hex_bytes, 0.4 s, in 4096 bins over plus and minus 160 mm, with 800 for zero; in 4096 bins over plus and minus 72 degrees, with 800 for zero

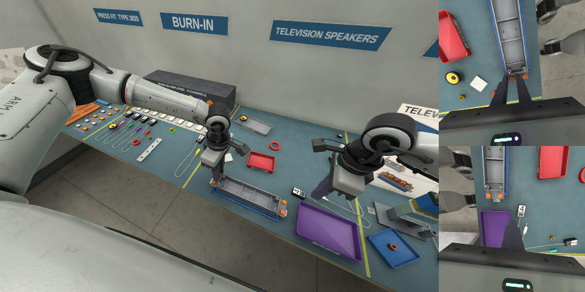R 302 437 194, 1 100 1, 52 -1 85, 0. L -4 482 298, 0 100 0, -47 0 -89, 21. Base. Camera 528, 0 74 67, 100 0 0

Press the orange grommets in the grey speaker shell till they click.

ACA611847800800800FF88008007FB800800800D30800800800
